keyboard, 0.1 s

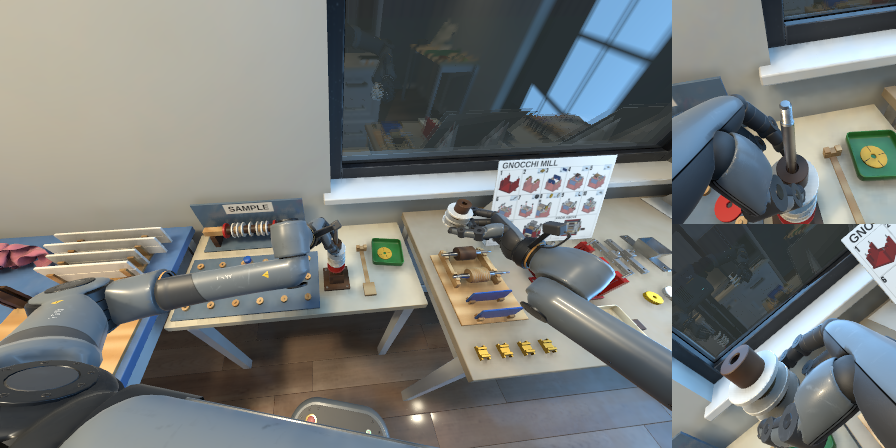R 300 404 379, -83 34 44, 51 13 85, 32, tips 17 13 123, 26 77 125, 6 45 63, -14 43 56. L -7 516 403, 49 87 5, 23 -7 -97, 15, tips 17 -23 123, 25 -65 125, 6 -45 63, -14 -43 56. Head 8 47. Camera 714, 0 73 68, 100 0 0

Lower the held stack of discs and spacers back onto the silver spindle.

R> x15 L> f1 x15
